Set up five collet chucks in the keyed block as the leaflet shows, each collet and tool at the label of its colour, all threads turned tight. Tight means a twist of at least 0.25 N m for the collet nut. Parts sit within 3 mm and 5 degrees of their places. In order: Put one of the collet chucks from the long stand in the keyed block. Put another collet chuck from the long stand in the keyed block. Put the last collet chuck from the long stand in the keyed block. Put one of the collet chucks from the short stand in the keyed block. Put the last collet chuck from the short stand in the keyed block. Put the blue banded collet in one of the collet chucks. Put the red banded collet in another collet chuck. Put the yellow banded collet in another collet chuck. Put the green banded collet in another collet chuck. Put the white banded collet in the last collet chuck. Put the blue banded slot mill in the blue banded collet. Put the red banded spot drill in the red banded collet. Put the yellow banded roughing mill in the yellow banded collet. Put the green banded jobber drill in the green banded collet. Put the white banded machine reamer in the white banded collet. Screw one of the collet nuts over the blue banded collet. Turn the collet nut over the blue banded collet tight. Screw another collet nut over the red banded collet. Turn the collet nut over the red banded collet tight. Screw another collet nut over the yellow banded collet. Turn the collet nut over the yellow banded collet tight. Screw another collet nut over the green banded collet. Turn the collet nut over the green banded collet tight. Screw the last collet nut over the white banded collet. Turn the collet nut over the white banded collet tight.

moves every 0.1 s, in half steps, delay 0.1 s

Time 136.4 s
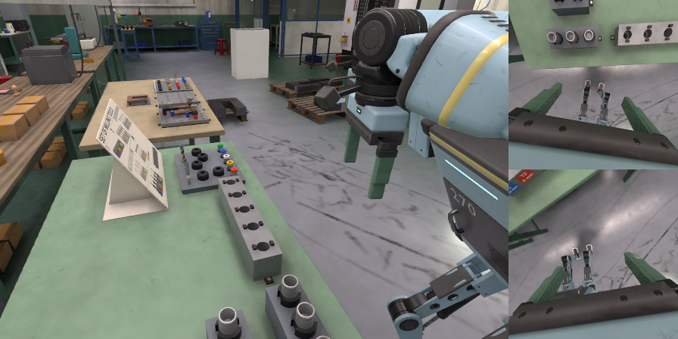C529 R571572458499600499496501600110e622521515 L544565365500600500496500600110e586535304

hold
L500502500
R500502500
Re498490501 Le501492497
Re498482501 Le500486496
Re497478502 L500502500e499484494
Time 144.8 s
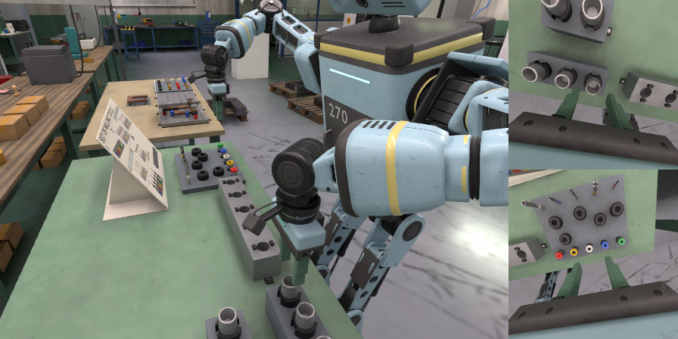C529 R465593522500600500468500595044e513509574 L515608352499600500468500595049e581532316

L500526500499502498500
L500540500
L500546500
L500542500
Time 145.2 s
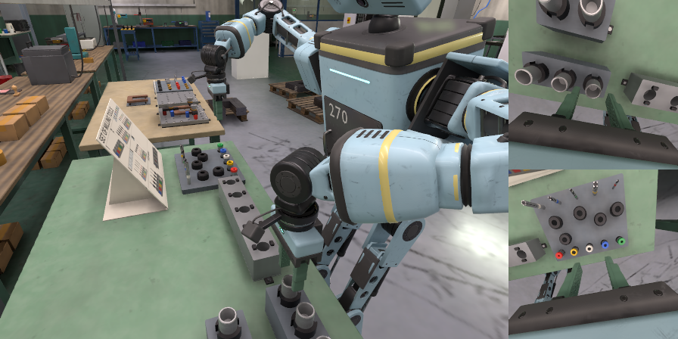C529 R465593522500600500468500595044e513509574 L515614352500600499469501595049e579534316

L500530500
L501516502
hold
hold
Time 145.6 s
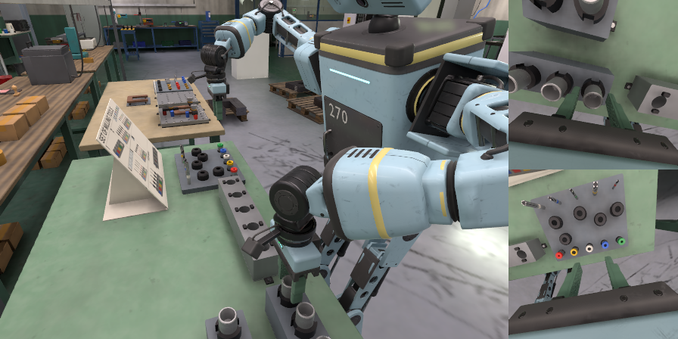C529 R465593522500600500468500595044e513509574 L515621352500600499469501595049e577537316

L500500500502500499460
L500500500502500499460
L500500500500500500460
L500500500500500500469
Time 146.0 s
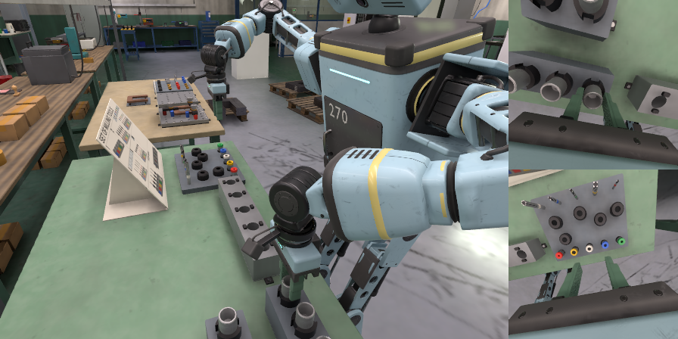C529 R465593522500600500468500595044e513509574 L515621352501600500469500595031e577537316

L500496500
L500482500
L500462500
L498436501e515472498
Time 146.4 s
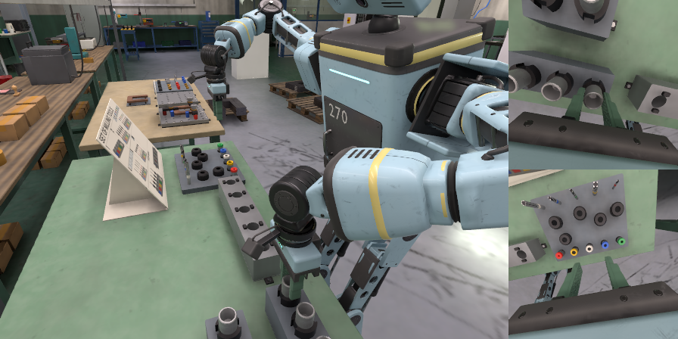C529 R465593522500600500468500595044e513510574 L515621352501600500469500595031e578537316

L498416504e514464501
L491418524498500501500e497466506
L483432547e474466515
L476462574e443470526
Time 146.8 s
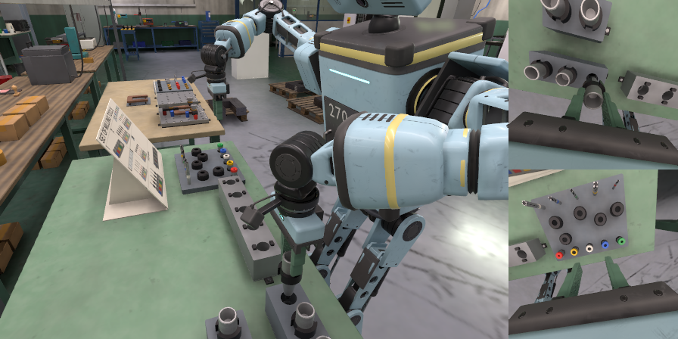C529 R465593522500600500468500595044e514509574 L514604354500600500469500595031e579530317

L469482594e425476534
L467496602e414482543
L467496602e417484548
L468496601503500501500e420488553
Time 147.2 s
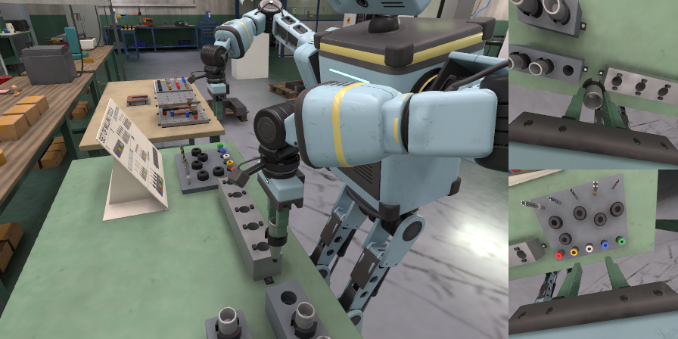C529 R465593522500600500468500595044e513509574 L508599373501600499469501595031e564525324

L468496601e423492558
L468498601e423492567
L467496602e428494571
R501502502 L467496602e433498576
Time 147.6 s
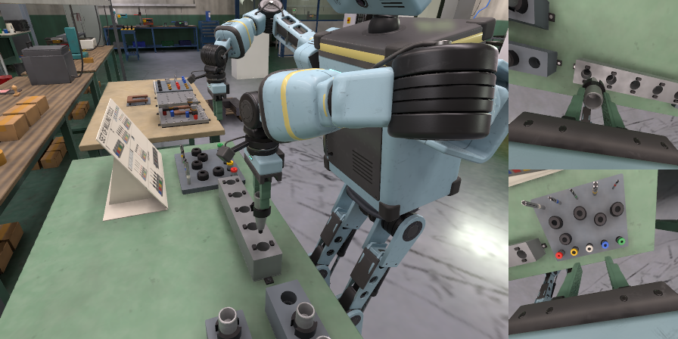C529 R465593522500600500468500595044e513509574 L501599396500600500469501595031e546522337

L468496601e438498580
L468496601e442500584
L468496601e448506586
L467494602e455506590
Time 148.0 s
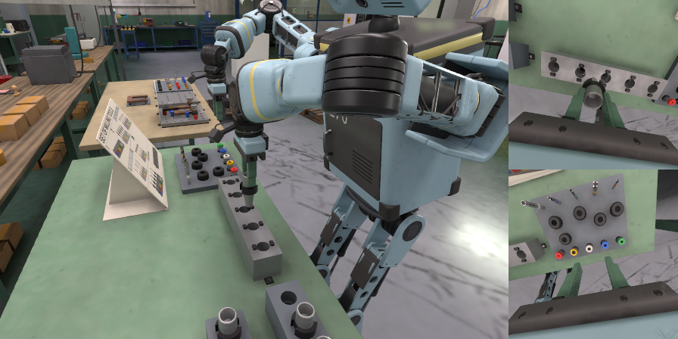C529 R465593522500600500468500595044e513510574 L494599416500600500469501595031e532522355

L468496601e461510592
L468498601e467512595
L467498600e473516597
L468498597e479516595
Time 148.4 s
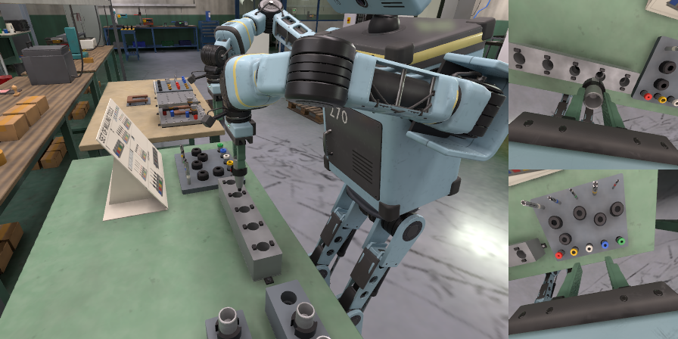C529 R465593522500600500468500595044e513510574 L486599442500600500469501595031e523525376

L472502588e485520590
L479506563500500500500e492520567
L487510538e497514543
L495510515e499508519
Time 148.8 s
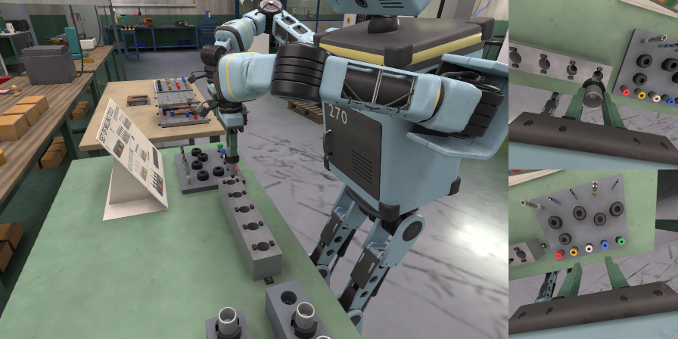C529 R465593522500600500468500595044e514510574 L480600461500600500469501595031e519529395

Le499502503
hold
hold
L496508498
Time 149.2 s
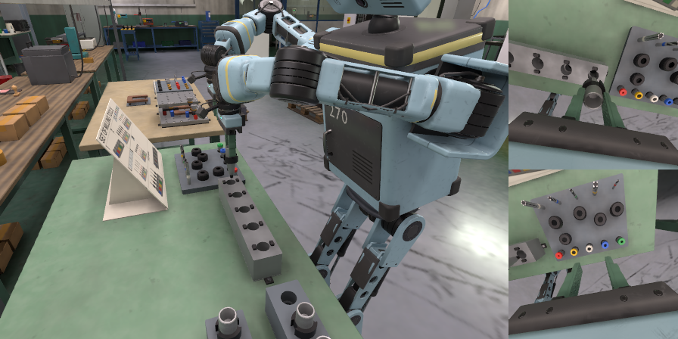C529 R465593522500600500468500595044e513510574 L480601463500600500469500595031e519531398

L495526496
L498544497
L499554498
L500554500
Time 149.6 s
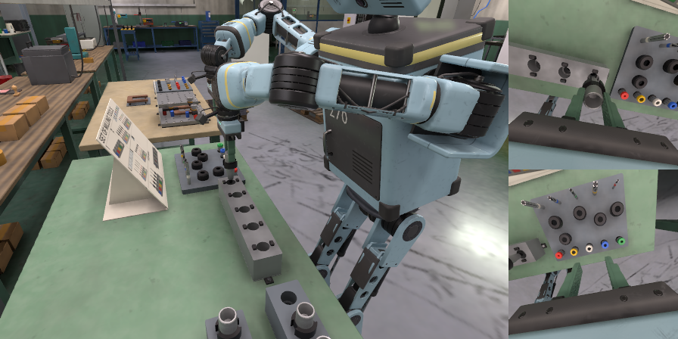C529 R465593522500600500468500595044e513510574 L479607462500600500469500595031e518534398

L500546500
L500532500
L502522499
L500516500
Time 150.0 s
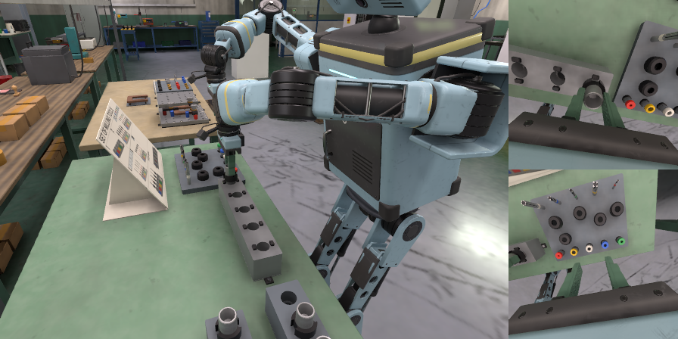C529 R465593522500600500468500595044e513510574 L479618462500600500469500595031e518541399

L500514500
L500508500
hold
hold
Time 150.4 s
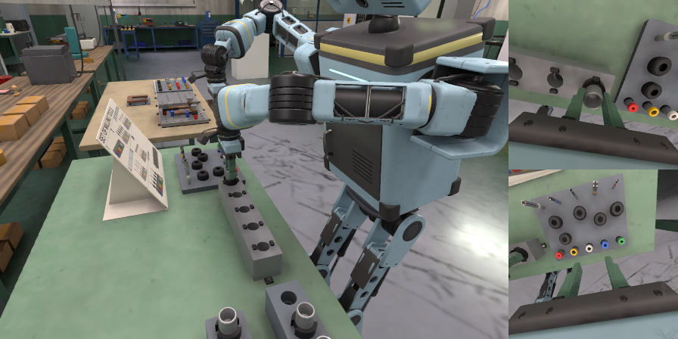C529 R465593522500600500468500595044e514510574 L479621462500600500469500595031e518542400

L500498500
hold
hold
hold
L500496500
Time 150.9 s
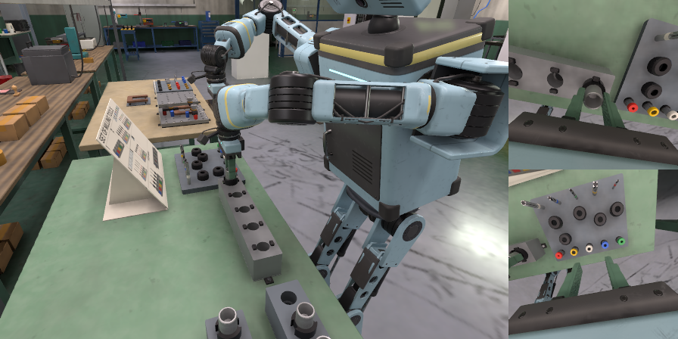C529 R465593522500600500468500595044e513510574 L479621462500600500469500595031e518542399

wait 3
L500496500500500500515
L500500500
hold
hold
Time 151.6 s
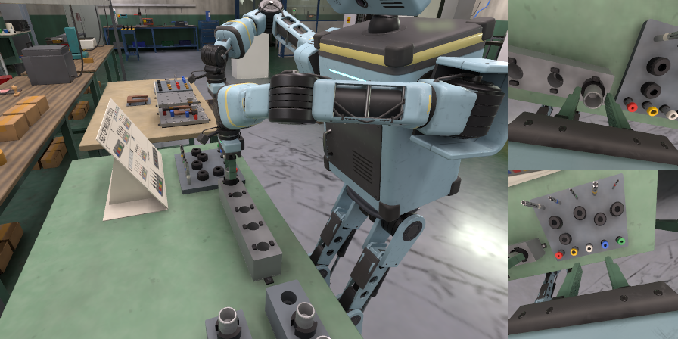C529 R465593522500600500468500595044e514510574 L479620462500600500469500595046e518542399

hold
L500492500
L500478500500500500503
L501460490
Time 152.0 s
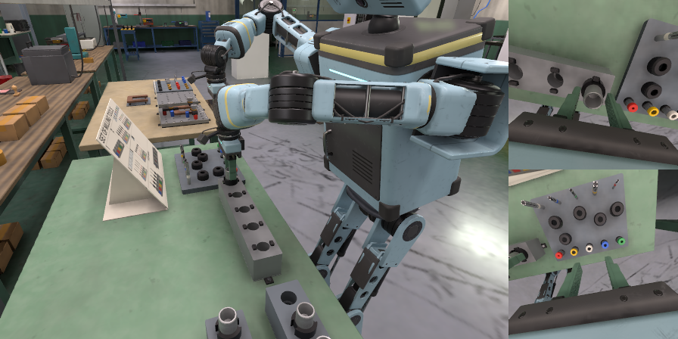C529 R465593522500600500468500595044e513510574 L479620462500600500469500595046e518542399

L507446475
L516450452
L525472423
L531492406500500500500
